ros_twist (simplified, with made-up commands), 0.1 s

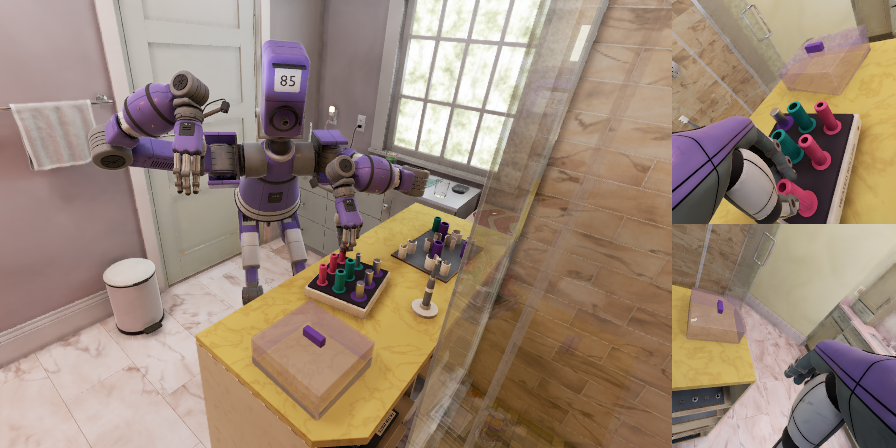R 419 -251 289, 0 0 -100, 99 -14 0, 96, tips 15 -12 123, 21 106 124, 4 106 125, -13 107 122. L 473 130 93, 0 0 -100, -100 -8 0, 14, tips 15 -32 124, 24 -59 125, 7 -62 125, -10 -43 56. Base. Camera 1283 -199 621, -83 31 -47, 30 95 8

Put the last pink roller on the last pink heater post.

right_twist: {linear: {x: 0.000, y: 0.000, z: 0.000}, angular: {x: 0.00, y: 0.00, z: 0.00}}
right_gripper: {position: 0.096}
right_thumb: {thumb_x: 0.000, thumb_y: 0.000, thumb_z: 0.000}
right_index: {index_x: 0.000, index_y: 0.000, index_z: 0.000}
right_middle: {middle_x: 0.000, middle_y: 0.000, middle_z: 0.000}
right_ring: {ring_x: 0.000, ring_y: 0.000, ring_z: 0.000}
left_twist: {linear: {x: 0.000, y: 0.000, z: 0.000}, angular: {x: 0.00, y: 0.00, z: 0.00}}
left_gripper: {position: 0.016}
left_thumb: {thumb_x: -0.006, thumb_y: 0.013, thumb_z: 0.002}
left_index: {index_x: 0.003, index_y: -0.010, index_z: -0.003}
left_middle: {middle_x: 0.000, middle_y: 0.000, middle_z: 0.000}
left_ring: {ring_x: 0.000, ring_y: 0.000, ring_z: 0.000}
cmd_vel: {linear: {x: 0.000, y: 0.000}, angular: {z: 0.00}}
